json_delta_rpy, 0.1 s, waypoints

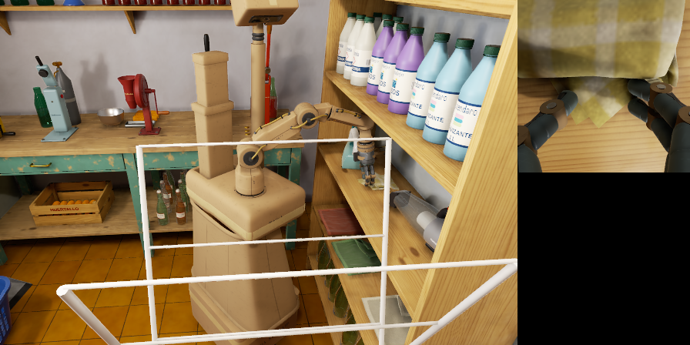R 313 360 802, 14 10 -99, 80 -60 5, 38, tips 0 -27 122, 10 25 123, -10 25 123. Camera 903 -681 1453, -66 57 -48, 65 76 0

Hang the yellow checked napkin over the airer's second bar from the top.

{"arm": {"position": {"x": 0.7, "y": 0.0, "z": -1.9}, "rotation": {"roll": -0.3, "pitch": -0.4, "yaw": 0.1}, "grip": 0.14, "thumb": {"thumb_x": 0.0, "thumb_y": 5.5, "thumb_z": 0.0}, "index": {"index_x": 0.0, "index_y": -6.4, "index_z": -0.1}, "middle": {"middle_x": 0.0, "middle_y": -7.5, "middle_z": 0.0}}}
